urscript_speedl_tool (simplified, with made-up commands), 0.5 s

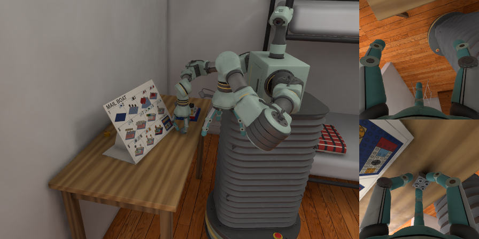R 28 691 1274, 0 100 0, 99 0 -12, 34, tips 0 -23 146, 22 13 147, -23 13 146. L 167 456 857, 0 100 0, -3 0 100, 142, tips 0 82 147, 71 -41 147, -71 -41 147. Base. Camera 714, 1 44 90, 100 -2 0

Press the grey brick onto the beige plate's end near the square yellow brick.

right: speedl(in_tool([0.000, 0.000, 0.000, 0.00, 0.00, 0.00]), a=5)
right: rq_move(236)
right: set_thumb([0.000, 0.032, -0.018])
right: set_index([-0.042, -0.024, -0.028])
right: set_middle([0.042, -0.025, -0.026])
left: speedl(in_tool([0.000, 0.000, 0.000, 0.00, 0.00, 0.00]), a=5)
left: rq_move(0)
left: set_thumb([0.000, 0.000, 0.000])
left: set_index([0.000, 0.000, 0.000])
left: set_middle([0.000, 0.000, 0.000])
set_base([0.000, 0.000, 0.000])
